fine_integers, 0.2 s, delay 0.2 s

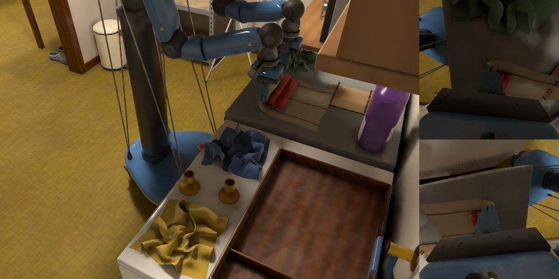R 476 -133 913, 0 0 -100, -100 1 0, 2. L 476 112 904, 0 0 -100, 100 -1 0, 2. Base. Camera 757 -1108 1610, -33 66 -67, 89 45 0
47560,-13350,91297,22141,-22263,26,216,47571,11218,90418,22304,22080,24,221,0,0,0

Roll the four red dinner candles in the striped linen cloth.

47532,-13340,91562,22157,-22244,34,316,47665,11196,90673,22317,22094,8,314,-1,7,2
